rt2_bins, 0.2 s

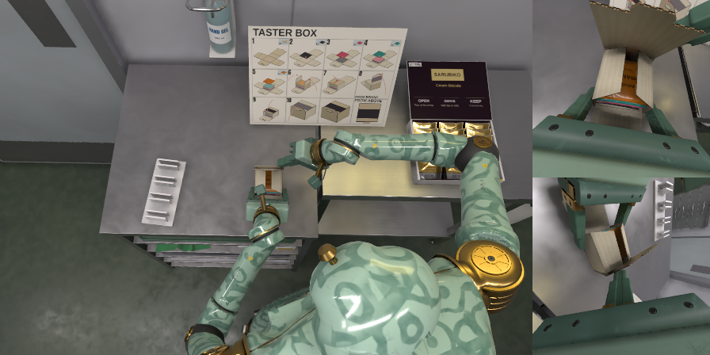R 494 -47 943, 35 62 -70, 26 66 71, 0. L 452 11 866, 69 -30 -66, -40 -92 -1, 82. Base. Camera 117 144 1934, 33 -12 -93, -35 -94 0

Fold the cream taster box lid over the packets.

0 125 136 124 129 132 133 254 128 128 128 128 128 128 75 128 128 128
